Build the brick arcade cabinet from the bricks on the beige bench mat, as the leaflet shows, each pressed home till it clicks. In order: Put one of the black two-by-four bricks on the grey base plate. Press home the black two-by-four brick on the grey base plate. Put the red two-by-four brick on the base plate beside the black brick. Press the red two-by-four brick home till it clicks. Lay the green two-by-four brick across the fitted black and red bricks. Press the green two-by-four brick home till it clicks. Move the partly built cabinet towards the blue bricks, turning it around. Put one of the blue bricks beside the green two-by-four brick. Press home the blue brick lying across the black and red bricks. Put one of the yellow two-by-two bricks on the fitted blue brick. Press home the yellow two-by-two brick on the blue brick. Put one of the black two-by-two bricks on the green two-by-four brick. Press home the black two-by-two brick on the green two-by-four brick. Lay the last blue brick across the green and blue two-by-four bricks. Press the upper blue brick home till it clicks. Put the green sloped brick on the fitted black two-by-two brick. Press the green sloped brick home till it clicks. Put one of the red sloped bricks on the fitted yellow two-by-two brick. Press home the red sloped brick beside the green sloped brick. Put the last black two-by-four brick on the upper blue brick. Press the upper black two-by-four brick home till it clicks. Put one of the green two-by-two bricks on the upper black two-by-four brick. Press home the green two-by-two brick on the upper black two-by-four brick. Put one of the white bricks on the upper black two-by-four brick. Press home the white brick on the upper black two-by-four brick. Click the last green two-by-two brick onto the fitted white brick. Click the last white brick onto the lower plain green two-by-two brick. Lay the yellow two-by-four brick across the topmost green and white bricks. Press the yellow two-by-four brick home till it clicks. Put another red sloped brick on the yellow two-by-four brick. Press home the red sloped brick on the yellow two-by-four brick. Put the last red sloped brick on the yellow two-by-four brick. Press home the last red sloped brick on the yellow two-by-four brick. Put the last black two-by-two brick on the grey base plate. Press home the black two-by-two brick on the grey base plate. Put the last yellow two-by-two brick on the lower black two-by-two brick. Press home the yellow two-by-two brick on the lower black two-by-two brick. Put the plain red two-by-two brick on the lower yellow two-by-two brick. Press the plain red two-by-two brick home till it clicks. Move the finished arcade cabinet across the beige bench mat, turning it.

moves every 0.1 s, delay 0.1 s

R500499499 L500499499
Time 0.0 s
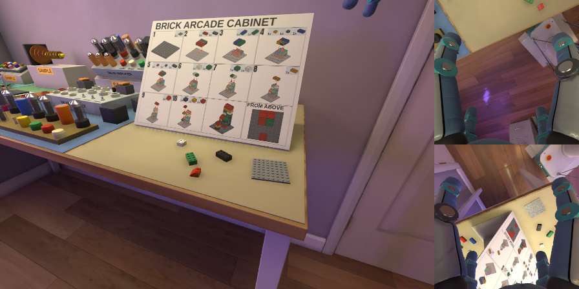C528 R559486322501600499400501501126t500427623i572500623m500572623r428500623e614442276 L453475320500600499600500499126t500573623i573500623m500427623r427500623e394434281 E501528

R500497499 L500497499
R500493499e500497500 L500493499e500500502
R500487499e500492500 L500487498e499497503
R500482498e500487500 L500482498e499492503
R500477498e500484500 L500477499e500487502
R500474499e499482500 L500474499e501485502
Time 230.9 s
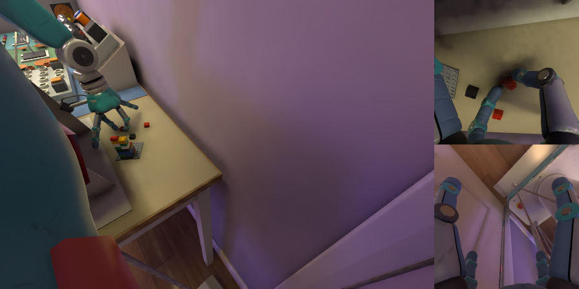C545 R545628197499600499431500572126t500427623i572500623m500572623r428500623e579532149 L423591361511599497404512526020t500517623i596500608m500483624r404500608e395475334 E547545

Lt500494499m500506499
L501500500t500494499m500506499
Lt500495500m500506500
Lt500499500m500501500
Li499500501m500502498r501500501
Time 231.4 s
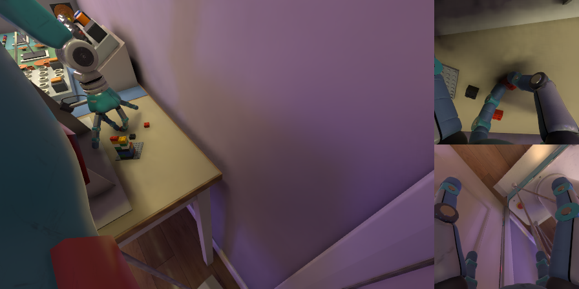C545 R545628197499600499431500572126t500427623i572500623m500572623r428500623e579532149 L423591361511599497404512526008t500510624i596500608m500489624r404500608e395476334 E547545

Li498500502
L500499500t500499499i497500502r502500502
L500497500i497500502m500501499
L500496500i498500502
L500496500m500501500
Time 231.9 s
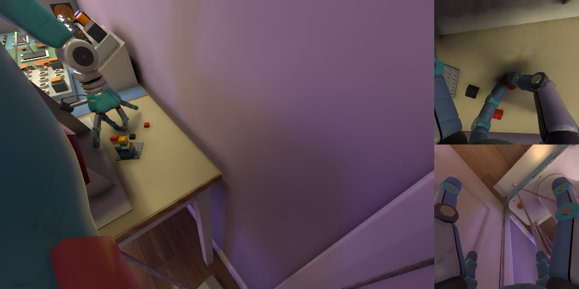C545 R545628197499600499431500572126t500427623i572500623m500572623r428500623e579532149 L423591361512599497404512526007t500511623i593500611m500490622r405500610e395475334 E547545

L500496500
L499495500
L499494500
L500494500t500496500i503500497m500503501r498500498
L500496499
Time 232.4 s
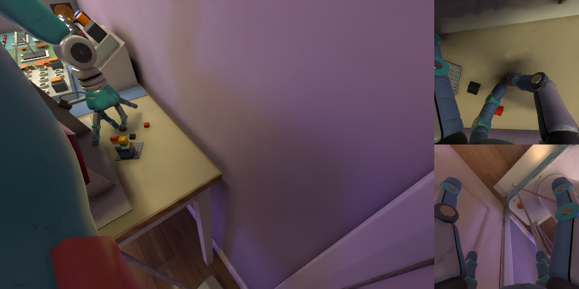C545 R545628197499600499431500572126t500427623i572500623m500572623r428500623e579532149 L423589361512599497404512526006t500510623i593500612m500491622r406500610e394473334 E547545

Lt500496500m500504500
Lt500496500m500505500
L500498500r497500498
L500495500t500499500m500501500
L500494501t500504500m500497499r498500498
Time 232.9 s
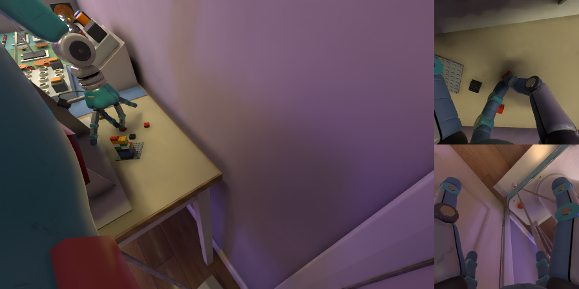C545 R545628197499600499431500572126t500427623i572500623m500572623r428500623e579532149 L423588361512599497404512526000t500505624i596500609m500494624r405500609e394472334 E547545

Lt500513500m500488499
L500498500
Lm500490500
hold
hold
